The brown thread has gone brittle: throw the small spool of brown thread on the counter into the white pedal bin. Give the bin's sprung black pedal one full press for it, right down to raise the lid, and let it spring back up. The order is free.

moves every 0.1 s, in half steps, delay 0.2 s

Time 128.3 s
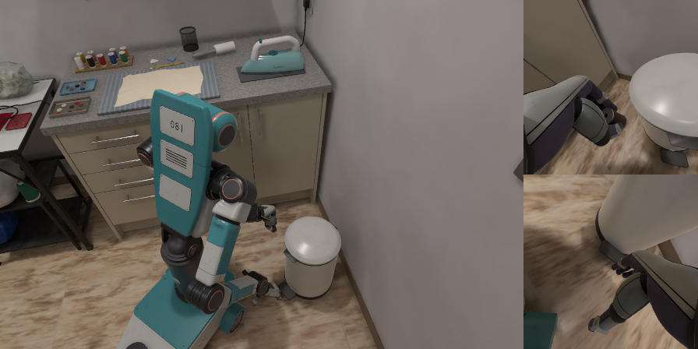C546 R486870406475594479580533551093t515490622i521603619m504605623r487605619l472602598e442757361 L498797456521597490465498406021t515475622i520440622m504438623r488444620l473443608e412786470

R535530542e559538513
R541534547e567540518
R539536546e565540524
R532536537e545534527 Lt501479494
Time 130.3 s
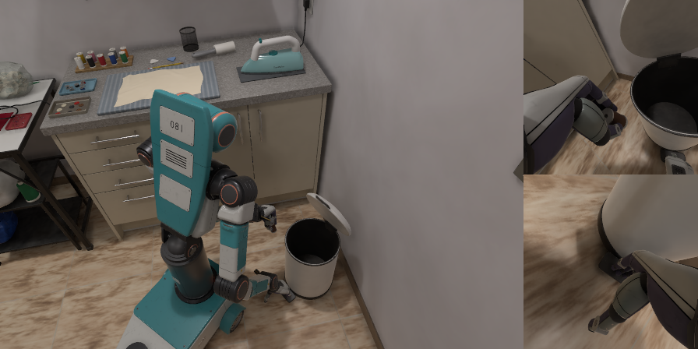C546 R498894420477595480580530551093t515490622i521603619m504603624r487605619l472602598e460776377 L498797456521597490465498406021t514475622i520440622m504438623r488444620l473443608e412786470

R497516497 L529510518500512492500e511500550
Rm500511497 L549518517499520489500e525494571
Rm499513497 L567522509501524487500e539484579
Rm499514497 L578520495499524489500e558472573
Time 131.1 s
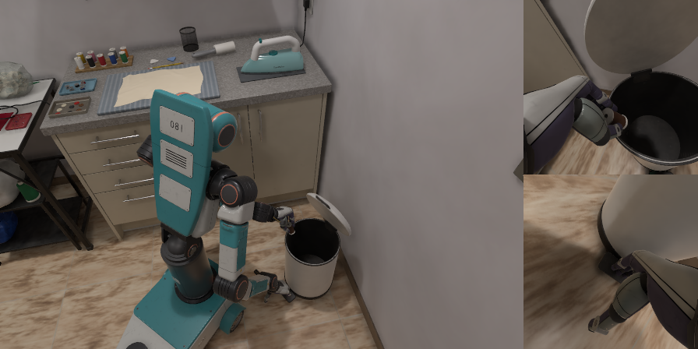C546 R498894420478595480581529551093t515490622i521603619m504602623r487605619l472602598e460776378 L520803456530594484444503417021t514476622i520440622m504438623r488444620l473443608e425780490

Rm499516497 L549504469498512496500e533484481
R497514497 L527500479e518490489
Rm499517496 Le507496495
L501500499500502500500
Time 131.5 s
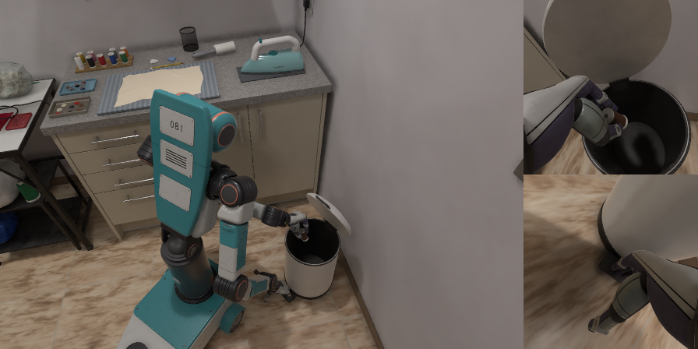C546 R498894420478596480581529551093t515490622i521603619m504603623r487605619l472602598e460776378 L532804449531593480436504424021t514475622i521440622m504438623r488444620l473443608e434776487

hold
Rm499518495
Rm499519495
hold
Rm499519495
Rm499520495 L503502500t504478493
hold
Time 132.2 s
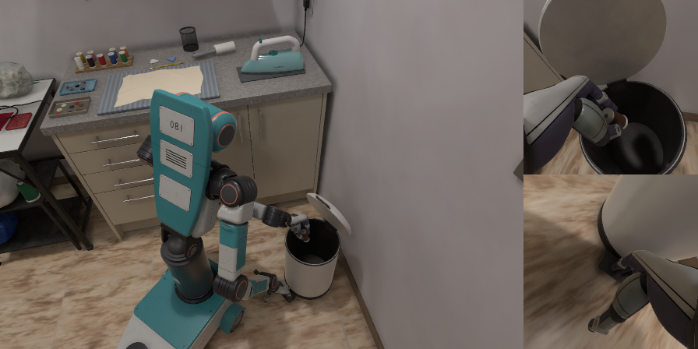C546 R498894420478596480581529551093t515490622i521603619m504603623r487605619l472602598e459776378 L533804448531593479435505424021t514475622i521440622m504438623r488444620l473443608e435775487

Rm498520494
Rm498520494
Rm498521494
Rm498521494 Lt501488497i499506499m501505498
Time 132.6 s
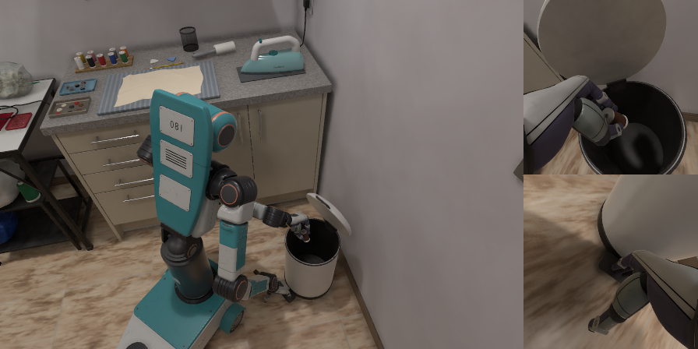C546 R498894419478596480581529551093t515490622i521603619m504604623r487605619l472602598e459776377 L533804448531593479435505424021t515475622i521440622m504439623r488444620l473443608e435775486

Lt500499500i500501500m500501500
Rm498521493 Lt500501500i500499500m500499500r500499500l500499500
hold
Rm498521493 Lt500500499i500499500m500499499r500498500l500498500
Rm498521493 Li500499500m500499499r500498500l500498500
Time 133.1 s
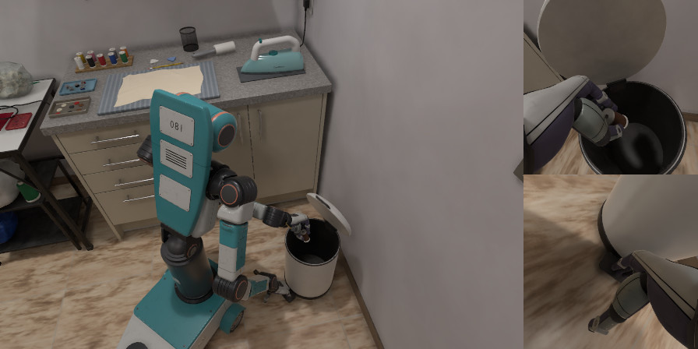C546 R498894419478596480581529551093t515490622i521603619m504604623r487605619l472602598e459776377 L533804448531593479435505424024t515478623i521439622m504438623r488444620l473442608e435775486

Lt500504500i500495501m500495500r500495500l500495500
Rm498522493 Lt501506500i500489501m500491501r500492499l499487500
Lt500507500i500486500m500488501r500488500l499485500
Lt500505500i500488500m500489500r500485500l499485499
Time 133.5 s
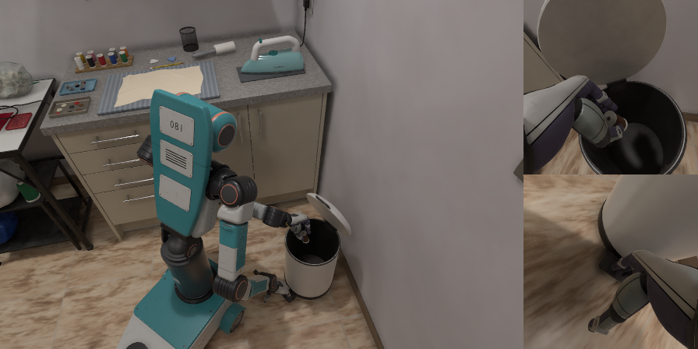C546 R498894419478596480581529551093t515490622i521603619m504604623r487605619l472602598e459776377 L533804448531593479435505424033t515481622i521434623m504433623r488438620l473436608e435775486

Lt500502500r500487500l501491499
Lt500499500l501494499
Lt500498500
hold
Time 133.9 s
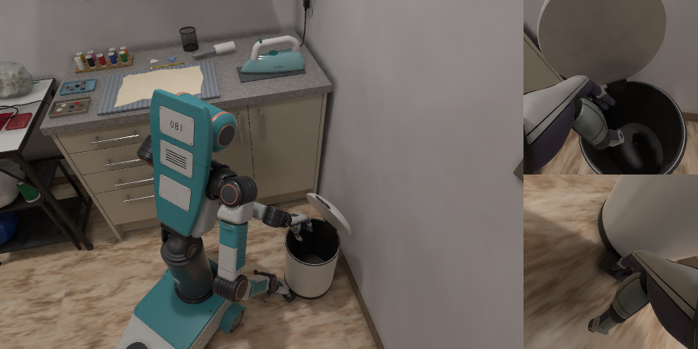C546 R498894419478596480581529551093t515490622i521603619m504604623r487605619l472602598e459776377 L533804448531593479435505424048t515485622i521423623m504422623r488424619l472422607e435775486

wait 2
L477498514500496500500i500499500m500499500r500499500l500499500
L453494528500490500500t500504500i500496500m500496500r500495500l500496499
L435490539500486500500t500508500i500492500m500492500r500492500l499493498
L425488548501484499500t500510500i500490499m500490500r500490500l500492498e441524536
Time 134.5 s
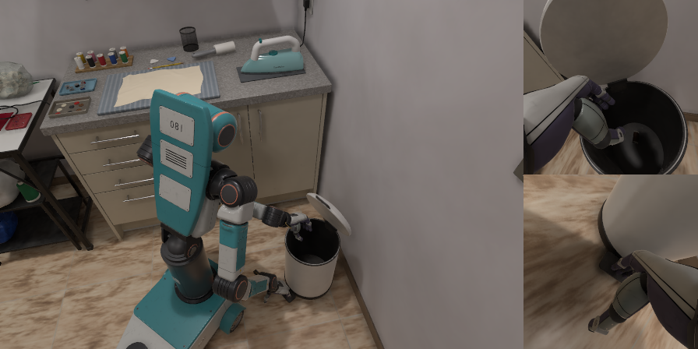C546 R498894419478596480581529551093t515490622i521603619m504605623r487605619l472602598e459776377 L529804450531593480437505423047t515483622i521422623m504421623r488421619l473419607e431777488

L418488552501484499500t500511500i500489499m500489500r500489500l500492497e437520540
L416488551500484500500t500510500i500491498m500490500r500490500l500492497e435518536
R500506500m497521494 L416488551500482500500m500494500e434514532
R500496500 L421490552503482500500e436512529
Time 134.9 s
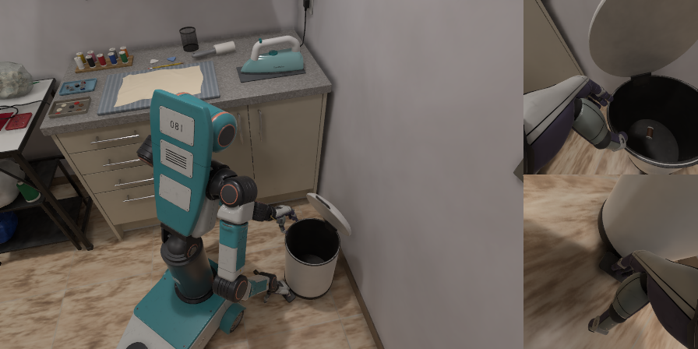C546 R498894419478596480581529551093t515490622i521603619m504605623r487605619l472602598e459776377 L513801461534593484446506416070t515495622i521410622m504409623r488409619l473410604e417782496

R503486500 L431490543503486500500e445506523
R501476499m500507497 L446492533500488500500e457504518
R500466500m501500500 L470494519
R499464499m502496502 L492500506501498501500
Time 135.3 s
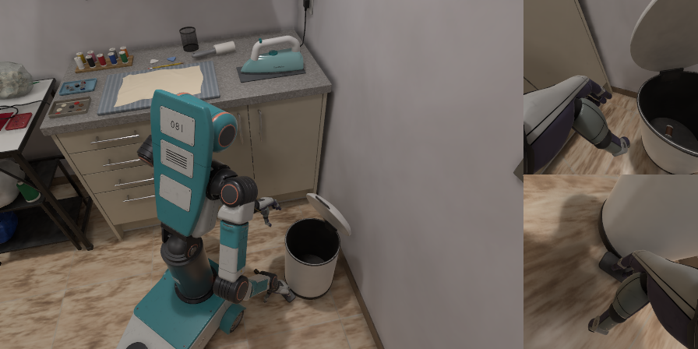C546 R498893419476595479580531551093t515490622i521603619m501623618r487605619l472602598e460775376 L498799470536592489455506411079t515500622i521406622m504405623r488405619l472406602e407784501

R496458496m502492503 L500500500
R489452488m502487505
R474450469m501485504
R461448451
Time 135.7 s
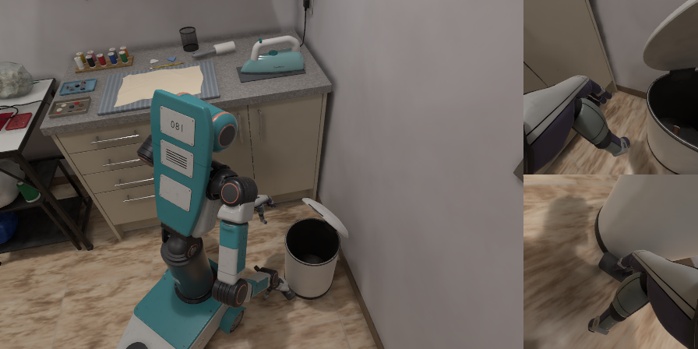C546 R497885419475594479580533551093t515490622i521603619m503621619r487605619l472602598e459771370 L494798473536593490458507409079t515500622i521406622m504405623r488404619l472406602e404784502

R452448443m500493501
R452450446
R457452456e474442460
R464456465e491446462
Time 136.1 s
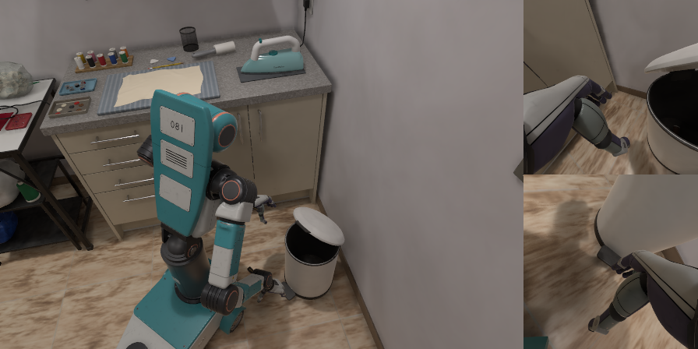C546 R490873410475594479580533551093t515490622i521603619m504606623r487605619l472602598e452760360 L494798473536593490458507409079t515500622i521406622m504405623r488404619l472406602e404784502

R470464473e493456472
R476472481e492468482
R481478485e487474488
R485482489
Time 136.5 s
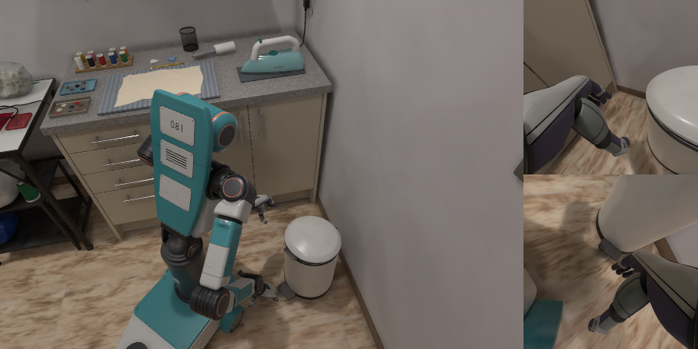C546 R481863402475594479580533551093t515490622i521603619m504605623r487605619l472602598e448748352 L494798473536593490458507409079t515500622i521406622m504405623r488404619l472406602e404784502

R491490492
hold
hold
R500500500
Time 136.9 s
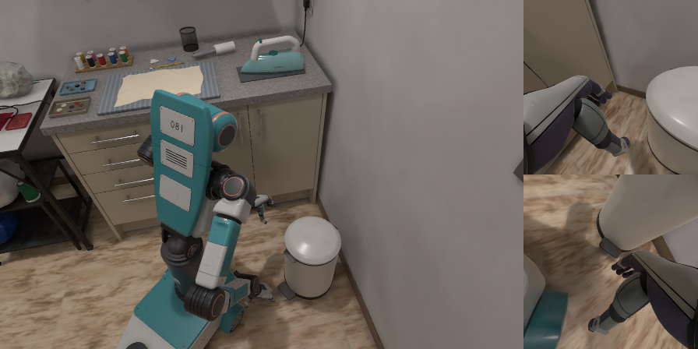C546 R478860399475594479580533551093t515490622i521603619m504605623r487605619l472602598e445744350 L494798473536593490458507409079t515500622i521406622m504405623r488404619l472406602e404784502

hold
hold
hold
hold
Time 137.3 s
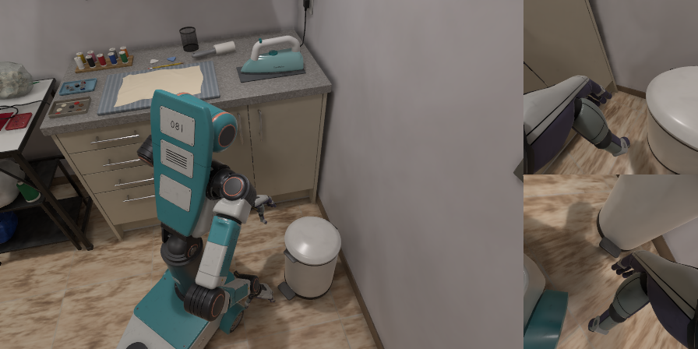C546 R478860399475594479580533551093t515490622i521603619m504605623r487605619l472602598e445744350 L494798473536593490458507409079t515500622i521406622m504405623r488404619l472406602e404784502

hold
hold
hold
hold
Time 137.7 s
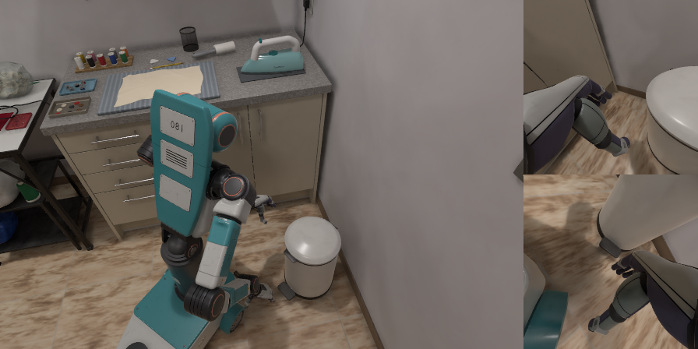C546 R478860399475594479580533551093t515490622i521603619m504605623r487605619l472602598e445744350 L494798473536593490458507409079t515500622i521406622m504405623r488404619l472406602e404784502

done
